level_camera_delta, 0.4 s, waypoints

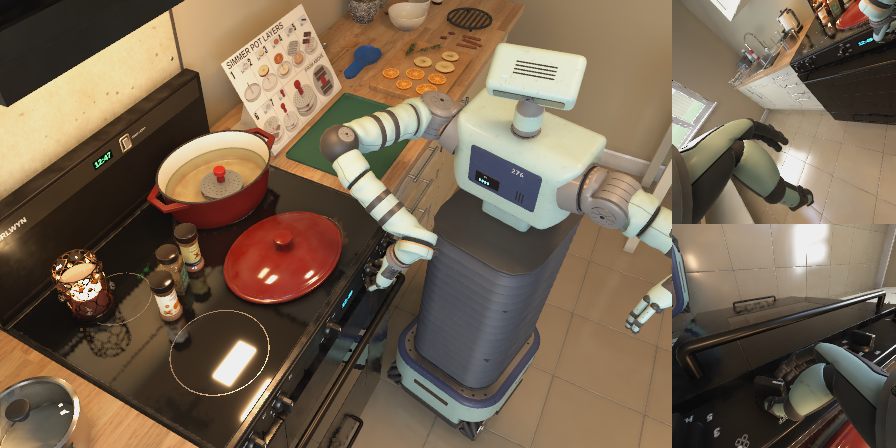R 106 1124 938, -33 59 73, -38 63 -68, 30, tips 12 20 104, 20 58 105, 5 67 106. L 585 890 632, 0 100 0, 85 0 53, 62, tips 13 -2 104, 20 -77 106, 5 -76 105. Base. Camera 1996, 0 71 70, 100 -1 0

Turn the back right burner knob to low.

R520465465493500505496t500500500i500501500m500492499 L501500500t501501501i500500500m500500500 B500500500
